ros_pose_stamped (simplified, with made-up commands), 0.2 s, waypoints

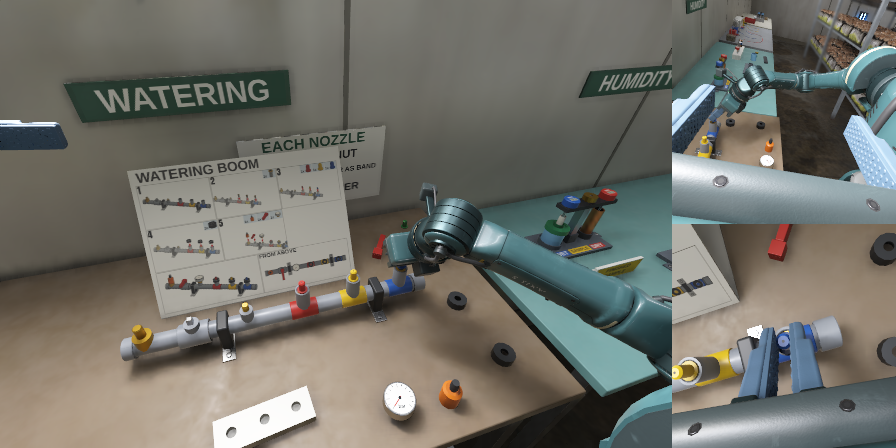R 505 -273 126, 58 -6 -81, -10 -100 0, 11. L 362 141 449, -8 -99 -7, -100 8 0, 110. Base. Camera 113 -24 549, 77 -22 -60, -28 -96 0
right_pose: {position: {x: 0.5052, y: -0.2733, z: 0.1264}, orientation: {x: 0.951, y: -0.045, z: 0.305, w: 0.016}}
right_gripper: {position: 0.0113}
left_pose: {position: {x: 0.3622, y: 0.1410, z: 0.4489}, orientation: {x: 0.496, y: -0.537, z: 0.462, w: 0.501}}
left_gripper: {position: 0.1100}
base: {forward: 0.0000, left: 0.0000, turn_left: 0.000}

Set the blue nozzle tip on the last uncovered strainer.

right_pose: {position: {x: 0.5076, y: -0.2740, z: 0.1220}, orientation: {x: 0.951, y: -0.045, z: 0.306, w: 0.016}}
right_gripper: {position: 0.0093}
left_pose: {position: {x: 0.3620, y: 0.1409, z: 0.4490}, orientation: {x: 0.496, y: -0.537, z: 0.462, w: 0.501}}
base: {forward: 0.0002, left: 0.0000, turn_left: 0.000}
